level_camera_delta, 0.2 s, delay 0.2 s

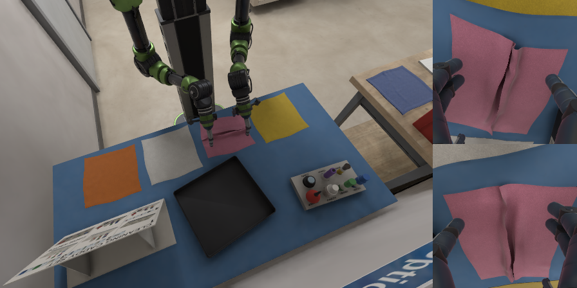R -64 857 517, -1 100 0, -26 0 97, 107, tips 0 -63 146, 12 62 147, -12 61 147. L 100 857 571, 0 100 0, 39 0 -92, 107, tips 0 63 146, 12 -61 147, -12 -61 147. Base. Camera 1738, -2 88 47, 100 3 0

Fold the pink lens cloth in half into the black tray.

R500504502500501499466t500519500i500482500m500482500 L501504498500500500467t500482500i500519500m500518500 B500500500
